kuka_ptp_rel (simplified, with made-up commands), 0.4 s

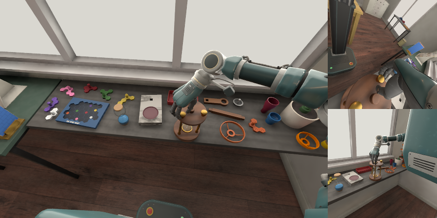R joints 91 34 -101 92 127 -69 -80, 468 -9 196, 1 0 -100, -60 80 0, 30, tips 15 24 124, 25 69 126, 6 69 125, -10 42 57, -22 42 52. Torso joints 713. Base. Camera 128 10 666, 59 11 -80, 18 -98 0

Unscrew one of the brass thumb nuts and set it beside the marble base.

PTP_REL {A1 8.94, A2 7.31, A3 -11.56, A4 15.61, A5 -16.51, A6 27.64, A7 45.80}
GRIP(31.1)
SET_index({index_x -1.2, index_y -1.6, index_z 0.0})
SET_middle({middle_x 0.0, middle_y 0.0, middle_z 1.2})
SET_ring({ring_x 0.1, ring_y -0.1, ring_z 4.4})
SET_little({little_x 0.1, little_y -1.5, little_z 5.0})
SET_torso({t1 -1.5})
